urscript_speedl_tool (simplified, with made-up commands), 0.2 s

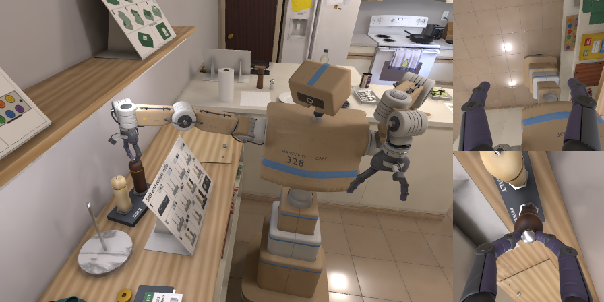R -392 686 956, 0 100 0, -77 0 64, 18, tips 0 -18 146, 0 17 147. L 454 559 607, 0 100 0, -98 0 21, 126, tips 0 75 146, 0 -74 147. Base. Camera 902, 0 56 83, 100 -1 0

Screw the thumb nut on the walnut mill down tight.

right: speedl(in_tool([0.000, 0.000, 0.000, 0.00, 0.00, 0.00]), a=5)
right: rq_move(248)
right: set_thumb([0.000, -0.030, 0.010])
right: set_index([0.000, 0.035, 0.015])
left: speedl(in_tool([0.000, 0.000, 0.000, 0.00, 0.00, 0.00]), a=5)
left: rq_move(0)
left: set_thumb([0.000, 0.000, 0.000])
left: set_index([0.000, 0.000, 0.000])
set_base([0.000, 0.000, 0.00])
